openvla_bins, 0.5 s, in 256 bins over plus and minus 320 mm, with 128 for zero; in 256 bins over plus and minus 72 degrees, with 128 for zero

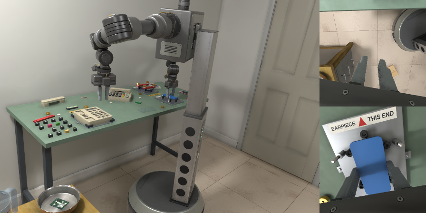R 82 -88 2118, -10 93 35, 70 -18 69, 55. L -282 -43 1338, -10 93 35, 86 -10 50, 23. Base. Camera 692, 10 -93 -35

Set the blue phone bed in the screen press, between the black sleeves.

128 132 130 128 128 128 109 128 128 128 128 128 128 53 128 128 128
